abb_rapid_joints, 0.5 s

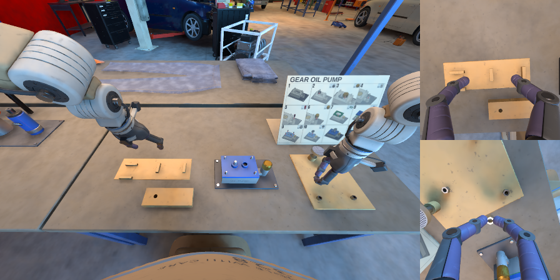R joints 120 57 -122 120 -75 7 2, 333 -370 78, 1 0 -100, -85 53 -1, 8, tips 0 -12 146, 0 12 147. L joints 129 27 -121 122 -63 2 -90, 410 215 143, 31 0 -95, -2 -100 -1, 72, tips 0 45 146, 0 -44 147. Torso joints 430. Base. Head 0 48. Camera 106 -1 517, 67 0 -75, 0 -100 0
T_ROB_R: MoveAbsJ [119.7,57.5,-122.2,120.5,-75.1,7.4,1.7], vmax, fine, tool0;
T_ROB_R: g_MoveTo 7.6;
T_ROB_R: Set_thumb [0.0,-11.9,146.0];
T_ROB_R: Set_index [0.0,12.3,146.6];
T_ROB_L: MoveAbsJ [128.8,27.5,-121.2,122.4,-62.5,2.2,-90.3], vmax, fine, tool0;
T_ROB_L: g_MoveTo 71.6;
T_ROB_L: Set_thumb [0.0,44.5,146.0];
T_ROB_L: Set_index [0.0,-43.7,146.8];
Set_torso [430.4];
Set_base [0.0,0.0,0.0];
Set_head [0.1,48.0];

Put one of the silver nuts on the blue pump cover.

T_ROB_R: MoveAbsJ [127.3,41.3,-121.4,119.2,-71.6,18.6,-30.5], vmax, fine, tool0;
T_ROB_R: g_MoveTo 0.0;
T_ROB_R: Set_thumb [0.0,-0.2,141.1];
T_ROB_R: Set_index [0.0,-3.7,139.3];
T_ROB_L: MoveAbsJ [129.0,27.5,-121.1,122.4,-62.6,2.4,-90.3], vmax, fine, tool0;
T_ROB_L: g_MoveTo 71.4;
T_ROB_L: Set_thumb [0.0,44.4,146.0];
T_ROB_L: Set_index [0.0,-43.6,146.9];
Set_torso [429.3];
Set_base [0.1,0.2,0.0];
